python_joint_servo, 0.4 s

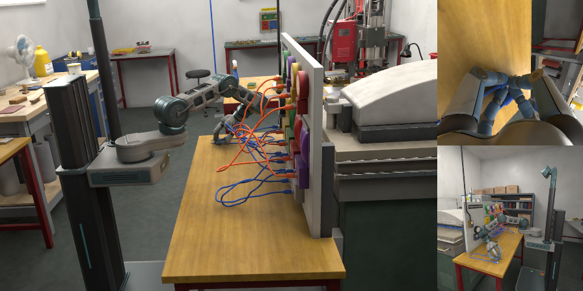R joints -20 -17 70 63 -73 58 -27, 357 417 824, -68 12 -72, -38 78 49, 8, tips 0 -18 155, 8 0 151, 0 8 151, -19 0 155. Torso joints 580. Base. Camera 522 -1462 1522, -8 93 -36, 100 6 -7
arm.servo_j([-0.348, -0.297, 1.221, 1.107, -1.277, 1.016, -0.470])
arm.gripper.move(0.008)
arm.move_thumb(0.000, -0.018, 0.155)
arm.move_index(0.008, 0.000, 0.151)
arm.move_middle(0.000, 0.008, 0.151)
arm.move_ring(-0.019, 0.000, 0.155)
torso.move(0.580)
base.move(0.000, 0.000, 0.000)

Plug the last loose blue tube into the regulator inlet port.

arm.servo_j([-0.303, -0.346, 1.175, 1.161, -1.254, 0.993, -0.473])
arm.gripper.move(0.000)
arm.move_thumb(0.000, -0.010, 0.151)
arm.move_index(0.003, 0.000, 0.147)
arm.move_middle(0.000, 0.003, 0.147)
arm.move_ring(-0.002, 0.000, 0.146)
